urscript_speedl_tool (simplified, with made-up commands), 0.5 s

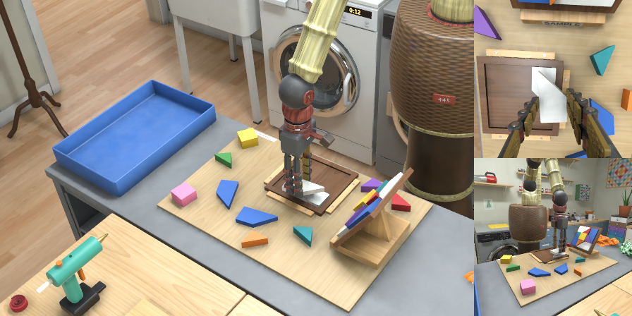R 48 1115 1205, -1 100 -1, -56 -1 -83, 49. Camera 1194, -7 64 76, 99 10 0

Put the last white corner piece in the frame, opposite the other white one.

speedl(in_tool([-0.059, -0.195, 0.014, 0.00, 0.00, 0.14]), a=5)
rq_move(172)
